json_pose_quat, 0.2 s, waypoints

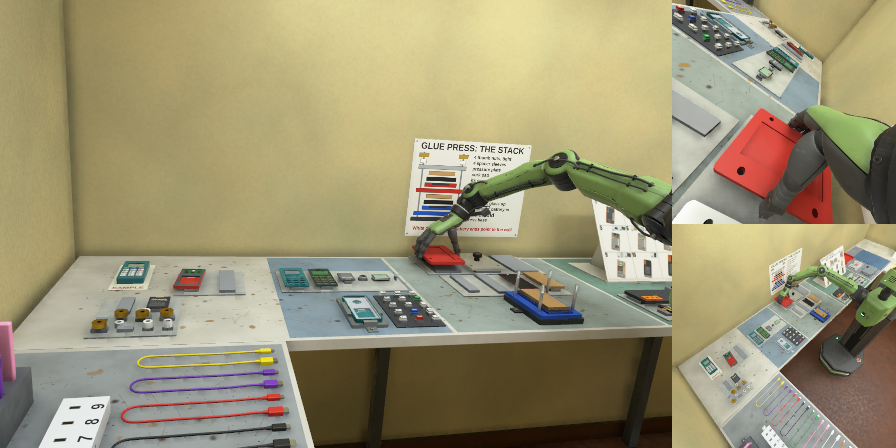R 464 -635 38, 1 0 -100, 98 22 1, 96, tips 15 -16 121, 21 112 121, 4 111 122, -13 111 119. Base. Camera 825 894 478, -2 -97 -23, -100 0 7
{"arm": {"position": [0.464, -0.635, 0.038], "rotation": [0.001, 0.624, 0.781, 0.004], "gripper": 0.096, "thumb": [0.015, -0.016, 0.121], "index": [0.021, 0.112, 0.121], "middle": [0.004, 0.111, 0.122], "ring": [-0.013, 0.111, 0.119]}, "base": [0.000, 0.000, 0.000]}

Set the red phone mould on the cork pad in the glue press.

{"arm": {"position": [0.464, -0.634, 0.048], "rotation": [0.002, 0.624, 0.781, 0.004], "thumb": [0.015, 0.012, 0.126], "index": [0.021, 0.095, 0.126], "middle": [0.004, 0.103, 0.124], "ring": [-0.013, 0.107, 0.120]}}
